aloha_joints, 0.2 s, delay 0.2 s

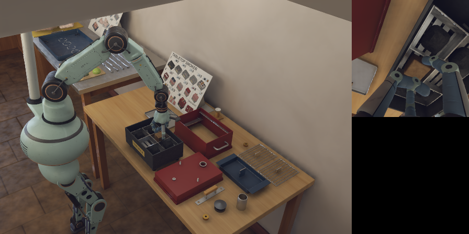R joints 31 43 104 6 28 144, 424 -263 112, 2 -1 -100, -100 0 -2, 52, tips 0 28 102, 32 18 147, -32 18 147. Torso joints 311. Base. Camera -436 -1523 1301, 49 65 -58, 81 -59 2
[0.540, 0.748, 1.808, 0.097, 0.487, 2.515, 0.37, 0.000, 0.028, 0.102, 0.032, 0.018, 0.147, -0.032, 0.018, 0.147, 0.311, 0.000, 0.000, 0.000]

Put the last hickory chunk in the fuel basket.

[0.523, 0.656, 1.823, 0.084, 0.561, 2.504, 0.37, 0.000, 0.028, 0.102, 0.033, 0.019, 0.146, -0.033, 0.018, 0.147, 0.311, 0.000, 0.000, 0.000]
